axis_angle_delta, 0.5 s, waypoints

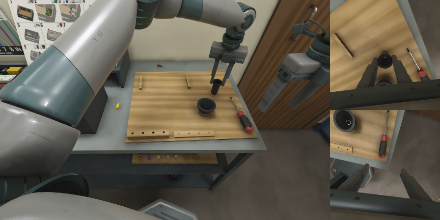R 537 -202 978, 0 0 -100, 43 -90 0, 90. L 707 -18 892, 0 0 -100, 0 -100 0, 40. Base. Camera 129 25 1322, 60 22 -77, 34 -94 0

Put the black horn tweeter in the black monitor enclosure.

right position: 3.4 16.3 -4.8; rotation: -0.96 -0.26 0.09 0.1
left position: -1.5 17.9 10.9; rotation: 0.00 0.01 1.00 3.5; gripper: 3.0
base: 0.0 0.0 0.0
